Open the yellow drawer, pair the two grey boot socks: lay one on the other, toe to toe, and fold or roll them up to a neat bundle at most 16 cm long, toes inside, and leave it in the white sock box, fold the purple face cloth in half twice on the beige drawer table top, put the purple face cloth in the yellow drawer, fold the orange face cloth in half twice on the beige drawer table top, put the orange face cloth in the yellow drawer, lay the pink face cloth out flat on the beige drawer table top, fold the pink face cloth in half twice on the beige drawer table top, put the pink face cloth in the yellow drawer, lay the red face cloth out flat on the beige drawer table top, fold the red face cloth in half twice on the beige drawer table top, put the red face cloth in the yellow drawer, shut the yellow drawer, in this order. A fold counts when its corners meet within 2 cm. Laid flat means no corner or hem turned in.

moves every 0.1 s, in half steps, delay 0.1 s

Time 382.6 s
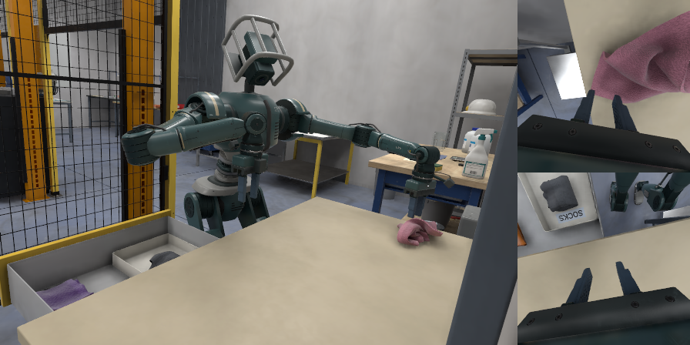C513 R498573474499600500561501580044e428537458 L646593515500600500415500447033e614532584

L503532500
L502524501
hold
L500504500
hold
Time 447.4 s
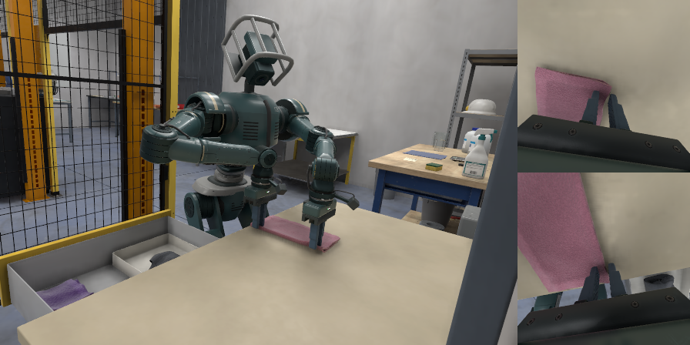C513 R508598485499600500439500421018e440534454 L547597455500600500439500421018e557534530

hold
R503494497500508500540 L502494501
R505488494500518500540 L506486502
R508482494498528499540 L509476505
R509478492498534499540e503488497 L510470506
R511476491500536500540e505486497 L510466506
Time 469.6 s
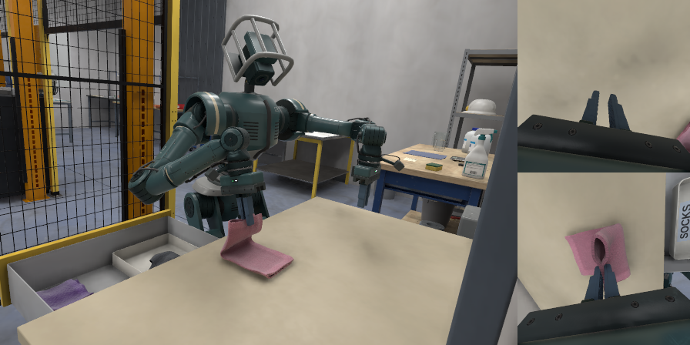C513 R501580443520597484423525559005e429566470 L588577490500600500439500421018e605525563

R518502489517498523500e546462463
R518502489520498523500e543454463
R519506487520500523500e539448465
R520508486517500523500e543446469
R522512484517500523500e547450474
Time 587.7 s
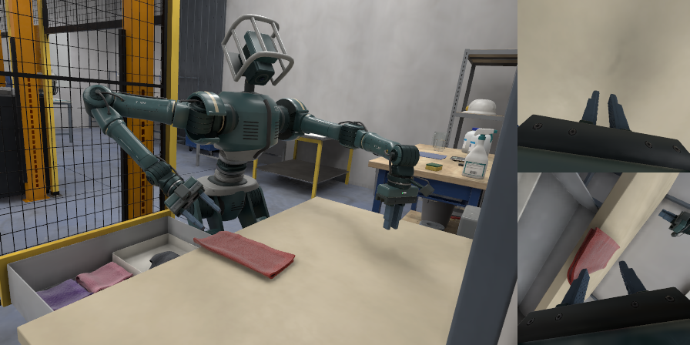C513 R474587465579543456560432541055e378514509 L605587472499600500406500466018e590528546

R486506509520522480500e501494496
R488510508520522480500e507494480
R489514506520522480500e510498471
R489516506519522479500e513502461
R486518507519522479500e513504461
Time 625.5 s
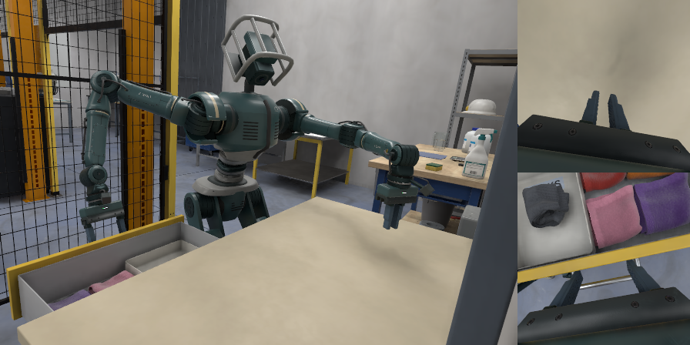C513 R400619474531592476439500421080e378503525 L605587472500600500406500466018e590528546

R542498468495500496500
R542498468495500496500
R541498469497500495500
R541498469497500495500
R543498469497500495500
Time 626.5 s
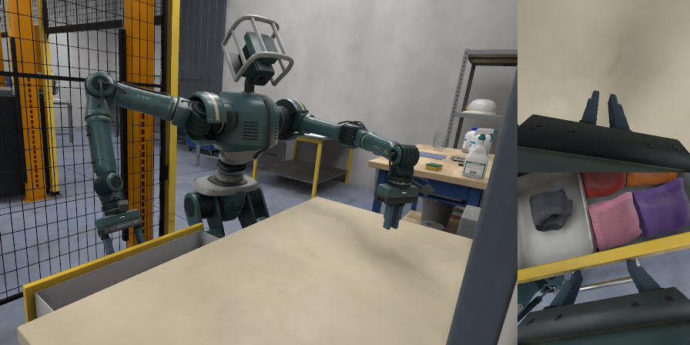C513 R419619459537588471439500421080e380505509 L605587472500600500406500466018e590528546

R541498469497500495500
R541498469
R541498469495500496500
R541498469497500495500
R539498471497500495500
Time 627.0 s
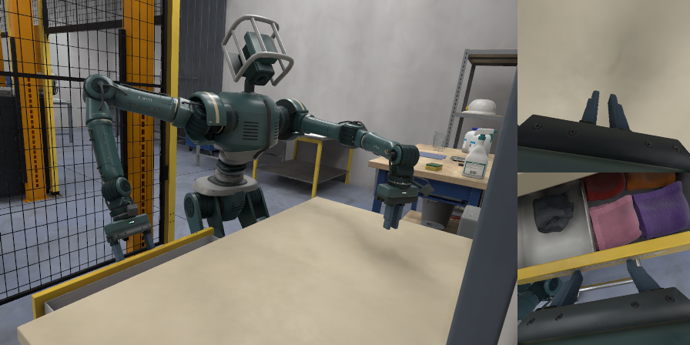C513 R429619452540586469439500421080e383507500 L605587472500600500406500466018e590528546

R538498472
R535498472497500497500
R534498474495500496500
R532498475
R530498478498500496500
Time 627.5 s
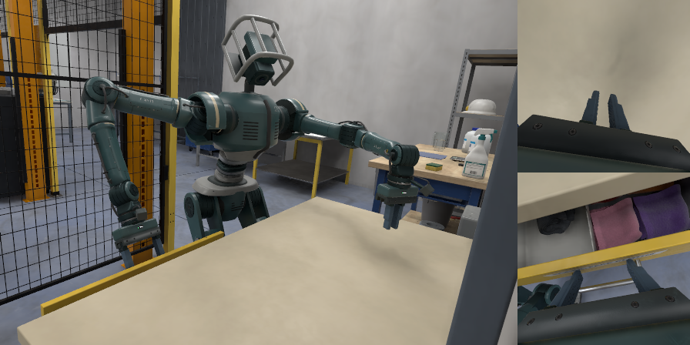C513 R438619445542585467439500421080e386508492 L605587472500600500406500466018e590528546

R527498478498500496500
R526498480497500497500
R523498480497500497500
R520498483
R519498485497500497500
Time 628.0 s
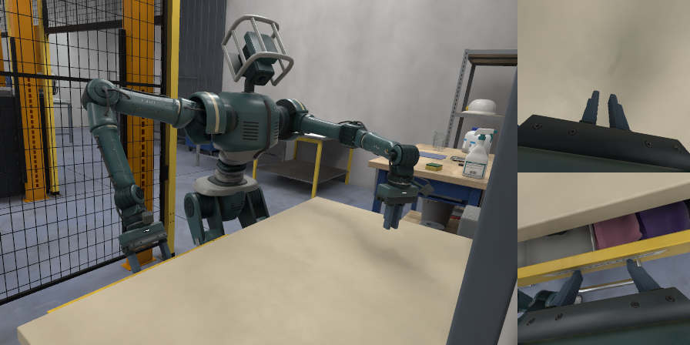C513 R443619441544583466439500421080e389510487 L605587472500600500406500466018e590528546

R516498488
R515498489
R515498489498500499500
R512498489
R508498494
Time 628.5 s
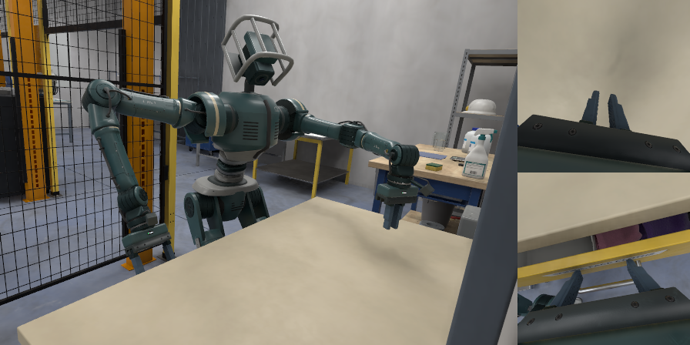C513 R447619438545583465439500421080e391510484 L605587472500600500406500466018e590528546

hold
hold
R503498497
R507498495
R509498492
R511498491
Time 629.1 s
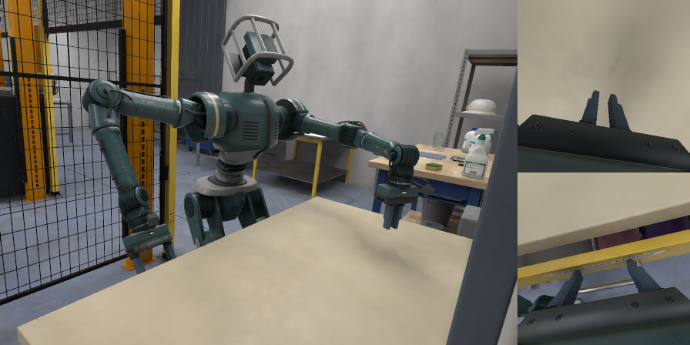C513 R448619438545583465439500421080e392510483 L605587472500600500406500466018e590528546

R511498491
R511498491
R511498491
R511498491
R511498491
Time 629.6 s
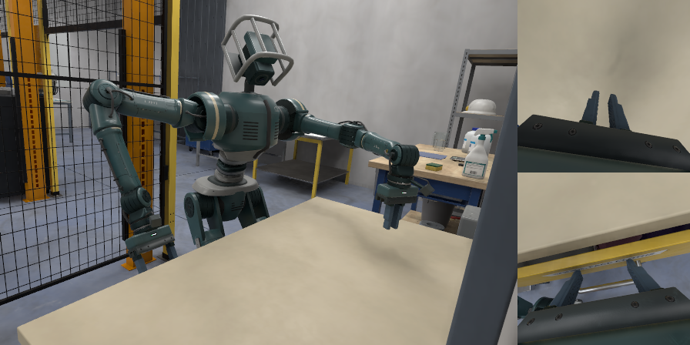C513 R450619436545583466439500421080e394510481 L605587472500600500406500466018e590528546

R511498491
R511498491
R511498491
R509498492e507498492
R509498492e507498492
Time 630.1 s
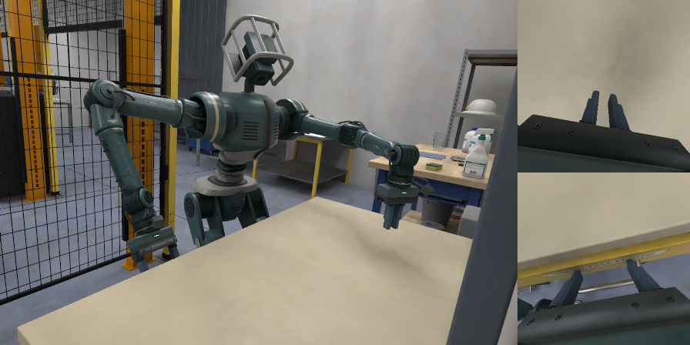C513 R452619435545583465439500421080e395510479 L605587472500600500406500466018e590528546

R508498494e505500494
R508498494e504500495
R508498494e504500495
R508498494e503500497
R508498494e504500495
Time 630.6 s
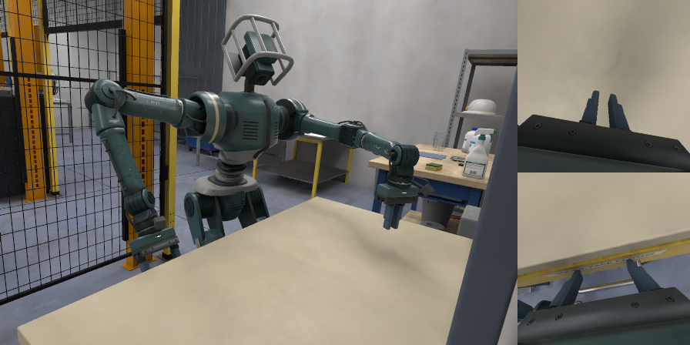C513 R453619433545583465439500421080e397510477 L605587472500600500406500466018e590528546

R507498492e504500495
R507498492e504500495
R507498492e508500494
R507498492
R507498492
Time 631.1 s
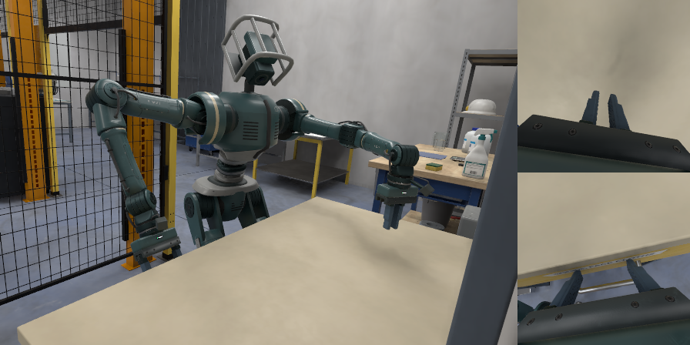C513 R454619432545582465439500421080e399509476 L605587472500600500406500466018e590528546

R507498492
R507498492
R509498492
R511498491
R501500498500500500500
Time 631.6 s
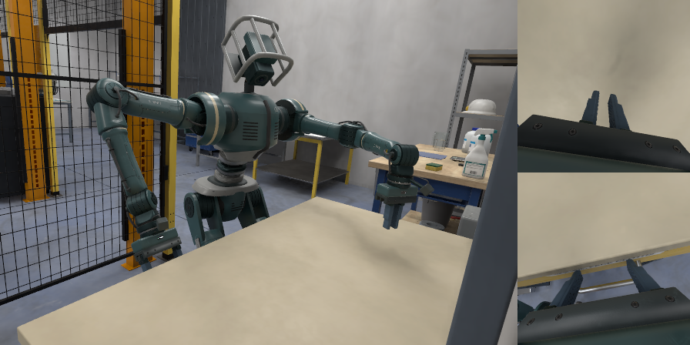C513 R455619432544583466439500421080e400509475 L605586472500600500406500466018e590528546

R501500498498500499500
R501500498
hold
hold
hold
R495498503498500499508 L496494510500496500540
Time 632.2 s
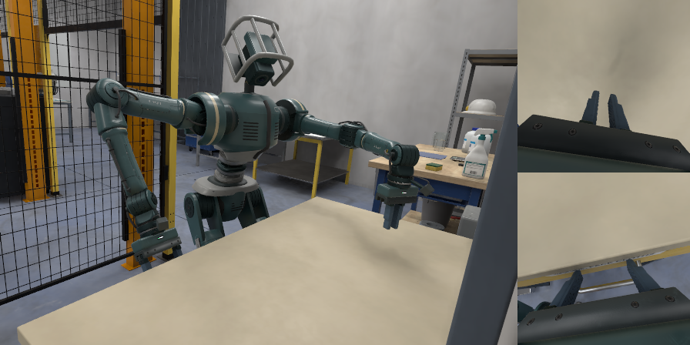C513 R455619432545583466439500421080e399509475 L605587472499600500406500466018e590528546

R484496510500500500500 L490488523500492500540
R472494520 L485480538498488499540
R465492528502498504500 L477476547498486499540
R465492528502500504500 L478474552500486500540
R466492526503500505500 L479476554502486501540
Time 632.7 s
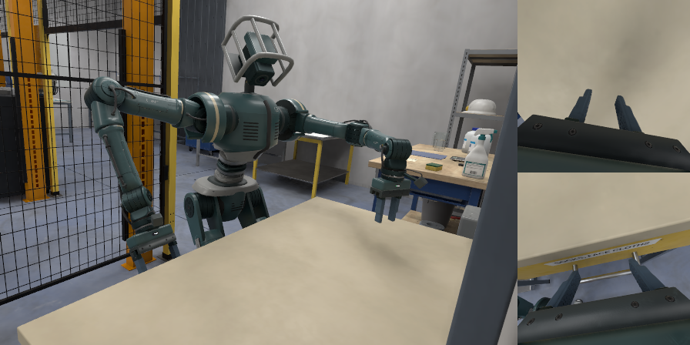C513 R450618436544583466439500421088e395508480 L602583479501600500409500459048e600527555

R470490522505500504500 L478478555502486501500
R470490522505500504500 L478478555500486500500
R472490520503500505500 L481478555500486500500
R472490520503500505500 L481478555502486501500
R473490522505500504500 L479478554502486501500
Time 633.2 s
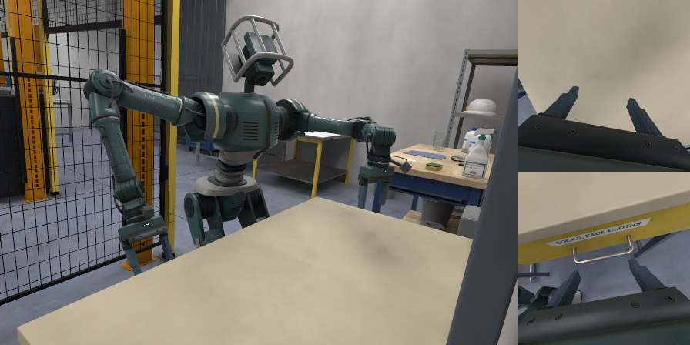C513 R441615442540586468439500421088e392503486 L596577494501600499415500448088e609524569

R472490523505500504500 L478478555502486501500
R470490522503500505500 L479478557500486500500
R473490522503500505500 L481478555500486500500
R474490520505500504500 L479478554502486501500
R472490520505500504500 L479480554502486501500
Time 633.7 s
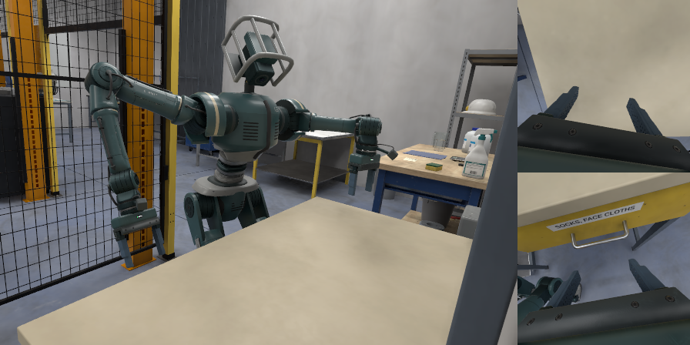C513 R434612448537589471439500421088e390498492 L591571509501600499423500437088e614522581

R477492517 L483484544500488500500
R484496512502500504500 L488488532500492500500
R492498506 L494492516502496501500
hold
hold
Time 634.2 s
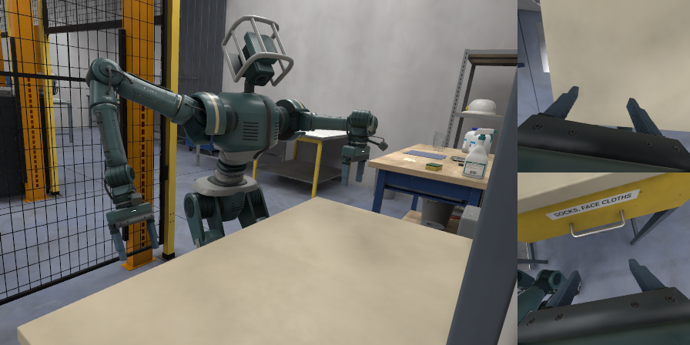C513 R429610452534590473439500421088e388495497 L587567519500600500429500430088e616521589

hold
hold
hold
hold
hold
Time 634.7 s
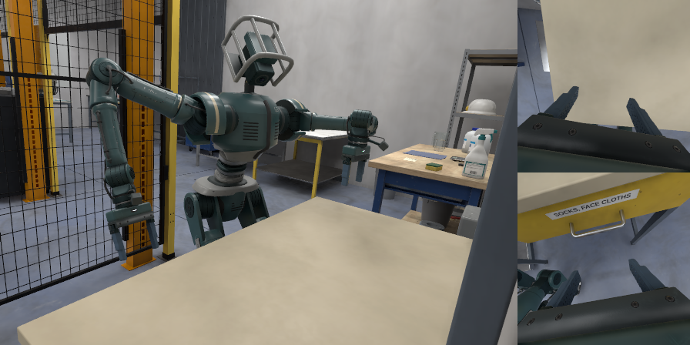C513 R429610452534590473439500421088e388495497 L587567519500600500429500430088e616521588

hold
hold
hold
hold
hold
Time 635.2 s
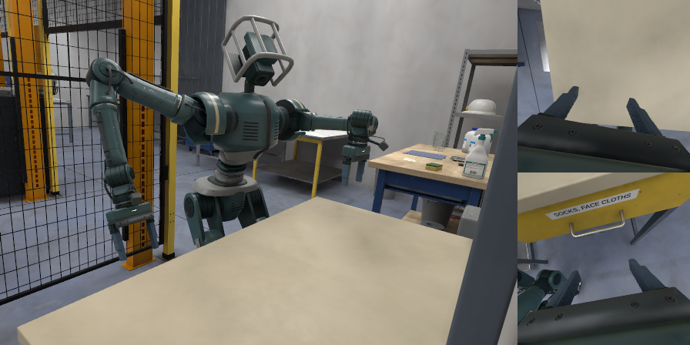C513 R429610452534590473439500421088e388495497 L587567519500600500429500430088e616521588

done
